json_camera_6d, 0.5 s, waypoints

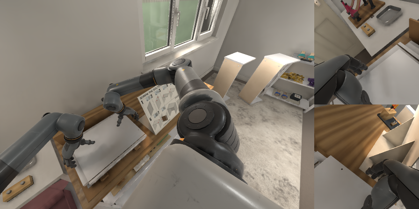R -196 103 714, -19 81 55, 66 -31 69, 96, tips 17 -13 122, 29 106 123, 6 107 125, -18 107 121. L -388 243 576, 17 55 82, 69 -66 30, 96, tips 17 13 122, 29 -106 124, 6 -107 125, -18 -107 121. Base. Head -53 46. Camera 1465, 1 -70 -71
{"right": {"position": [-0.196, 0.103, 0.714], "rotation": [-0.730, -0.496, 0.471, 0.656, -0.315, 0.686], "gripper": 0.096, "thumb": [0.017, -0.013, 0.122], "index": [0.029, 0.106, 0.123], "middle": [0.006, 0.107, 0.125], "ring": [-0.018, 0.107, 0.121]}, "left": {"position": [-0.388, 0.243, 0.576], "rotation": [-0.709, -0.512, 0.486, 0.686, -0.661, 0.305], "gripper": 0.096, "thumb": [0.017, 0.013, 0.122], "index": [0.029, -0.106, 0.124], "middle": [0.006, -0.107, 0.125], "ring": [-0.018, -0.107, 0.121]}, "base": [0.000, 0.000, 0.000], "head": [-0.923, 0.811]}

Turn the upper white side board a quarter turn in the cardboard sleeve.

{"right": {"position": [-0.199, 0.128, 0.732], "rotation": [-0.730, -0.495, 0.471, 0.656, -0.314, 0.686], "gripper": 0.096, "thumb": [0.017, -0.012, 0.123], "index": [0.029, 0.104, 0.124], "middle": [0.006, 0.106, 0.125], "ring": [-0.018, 0.106, 0.121]}, "left": {"position": [-0.374, 0.253, 0.602], "rotation": [-0.709, -0.511, 0.486, 0.686, -0.661, 0.305], "gripper": 0.096, "thumb": [0.017, 0.012, 0.122], "index": [0.029, -0.105, 0.125], "middle": [0.006, -0.106, 0.125], "ring": [-0.018, -0.105, 0.121]}, "base": [0.000, 0.000, 0.001], "head": [-0.921, 0.811]}
